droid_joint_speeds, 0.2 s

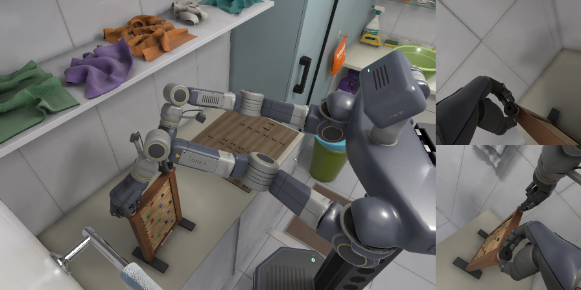R joints 12 92 -59 46 93 -85 -38, 622 -25 1142, -1 0 -100, 30 95 -1, 22, tips 14 28 124, 24 66 125, 6 65 125, -10 40 65, -21 40 58. L joints -33 91 58 45 -87 -82 31, 690 153 1142, 0 0 -100, -74 -67 0, 22, tips 16 -28 124, 24 -65 125, 6 -66 125, -10 -40 63, -21 -39 56. Torso joints 608. Base. Camera 377 571 1852, 9 -70 -70, -99 -14 0

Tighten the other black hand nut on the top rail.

[0.35, -0.01, -0.34, 1.09, -0.86, 0.56, 2.43, 0.93, 0.002, 0.022, -0.008, -0.001, -0.009, -0.002, 0.000, -0.008, -0.003, 0.000, 0.000, -0.006, 0.000, 0.000, -0.005, -0.08, 0.08, 0.47, 0.69, 0.82, 0.44, -2.37, 0.92, 0.000, 0.000, 0.000, 0.000, 0.000, 0.000, 0.000, 0.000, 0.000, 0.000, 0.000, -0.007, 0.001, -0.003, -0.008, 0.001, 0.000, 0.000, 0.00]
